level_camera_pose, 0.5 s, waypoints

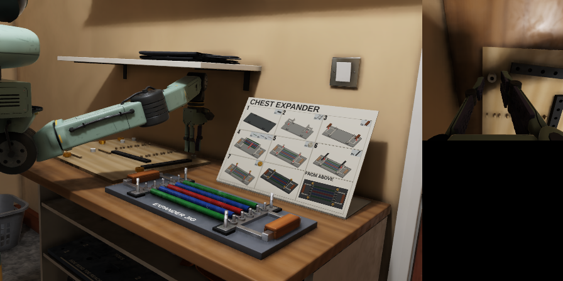R -49 297 1425, 0 100 0, -66 0 -75, 32. Base. Camera 354, 1 19 98, 100 -5 0
R488574606500600500434500425032 B500500500

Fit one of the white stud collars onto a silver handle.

R488580607500600500435500424032
